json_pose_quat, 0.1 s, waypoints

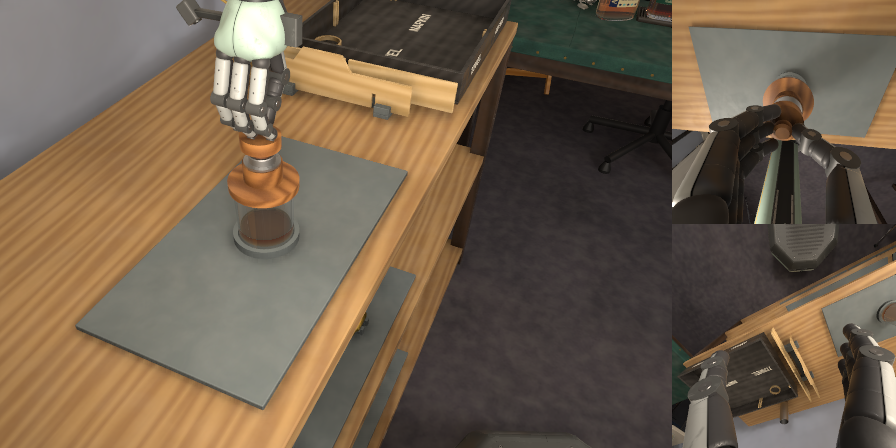R 450 -181 361, 0 0 -100, 0 100 0, 126, tips 0 -75 145, 23 74 147, 0 74 147, -23 74 147. L 506 239 201, -4 7 -100, 34 -94 -7, 18, tips 0 17 145, 23 -13 146, 0 -18 147, -23 -13 146. Base. Camera 6 613 576, 53 -54 -66, -70 -71 3
{"right": {"position": [0.450, -0.181, 0.361], "rotation": [0.001, 0.000, -1.000, 0.000], "gripper": 0.126, "thumb": [0.000, -0.075, 0.145], "index": [0.023, 0.074, 0.147], "middle": [0.000, 0.074, 0.147], "ring": [-0.023, 0.074, 0.147]}, "left": {"position": [0.506, 0.239, 0.201], "rotation": [0.036, -0.984, -0.174, 0.013], "gripper": 0.018, "thumb": [0.000, 0.017, 0.145], "index": [0.023, -0.013, 0.146], "middle": [0.000, -0.018, 0.147], "ring": [-0.023, -0.013, 0.146]}, "base": [0.000, 0.000, 0.000]}

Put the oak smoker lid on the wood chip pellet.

{"right": {"position": [0.450, -0.182, 0.360]}, "left": {"position": [0.509, 0.237, 0.196], "gripper": 0.003, "thumb": [0.000, 0.016, 0.144], "index": [0.023, -0.015, 0.146], "middle": [0.000, -0.013, 0.145]}}
